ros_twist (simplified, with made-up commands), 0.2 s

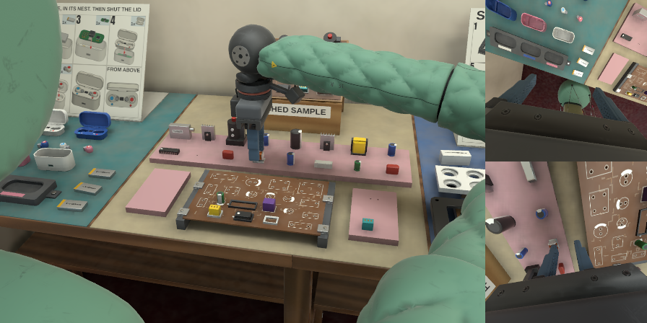R 768 -122 877, -1 0 -100, -99 13 1, 32. L 680 294 1085, 0 0 -100, 0 -100 0, 110. Camera -57 -213 1350, 85 12 -52, 12 -99 -4

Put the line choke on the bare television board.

right_twist: {linear: {x: 0.103, y: -0.002, z: -0.003}, angular: {x: 0.00, y: 0.00, z: 0.00}}
right_gripper: {position: 0.032}
left_twist: {linear: {x: 0.000, y: 0.001, z: 0.000}, angular: {x: 0.00, y: 0.00, z: 0.00}}
left_gripper: {position: 0.110}
